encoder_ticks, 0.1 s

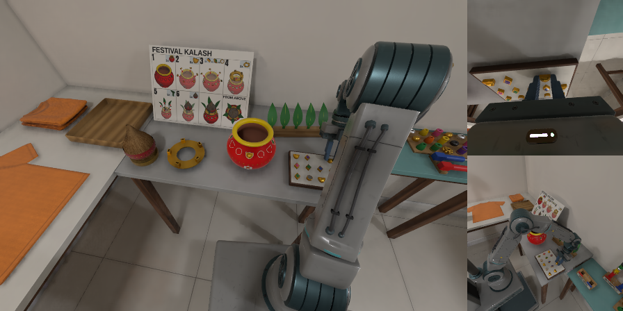R joints 13 29 -9 99 -3 77 -15, 448 -168 34, -43 4 -90, -10 -99 1, 22. Torso joints 310. Base. Camera 0 155 557, 64 4 -77, 6 -100 0
2197,2373,1943,3173,2014,2927,1880,22,310,0,0,2048

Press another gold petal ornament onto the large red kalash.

2199,2344,1948,3173,2018,2947,1862,16,311,0,0,2048
